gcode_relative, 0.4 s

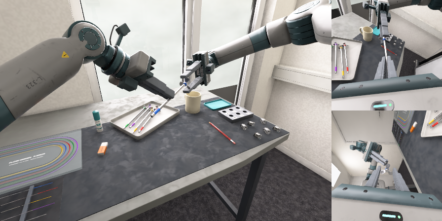R 619 -209 224, -37 92 -15, -6 -19 -98, 44. L 584 -108 220, -3 -79 -62, -86 -29 41, 7. Camera 197 164 409, 74 -49 -46, -57 -82 -3

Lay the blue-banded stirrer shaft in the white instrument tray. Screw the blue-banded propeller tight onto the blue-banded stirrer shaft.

T1 G91 G1 X-0.2 Y-0.4 Z-0.5 A0.0 B-0.3 C-0.1 S62.9
T2 G91 G1 X0.0 Y0.0 Z0.0 A0.0 B0.0 C0.0 S0.0
